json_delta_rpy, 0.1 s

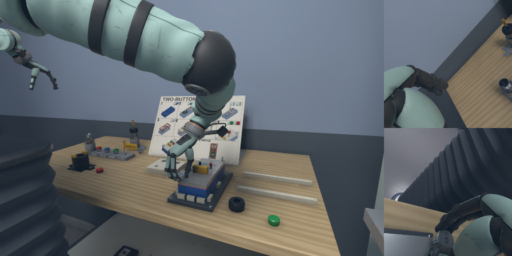R 342 -336 73, 0 0 -100, -80 59 0, 16, tips 14 26 104, 22 53 105, 10 57 105. L 429 361 328, 0 0 -100, -100 0 0, 81, tips 13 10 103, 18 -89 104, 3 -90 105. Base. Camera -129 -592 321, 89 41 -21, 41 -91 -3

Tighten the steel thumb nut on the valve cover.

{"right": {"position": {"x": -0.2, "y": -1.1, "z": -0.3}, "rotation": {"roll": 0.0, "pitch": 0.1, "yaw": -3.6}, "grip": 0.01}, "left": {"position": {"x": -0.1, "y": -0.5, "z": 0.0}}}
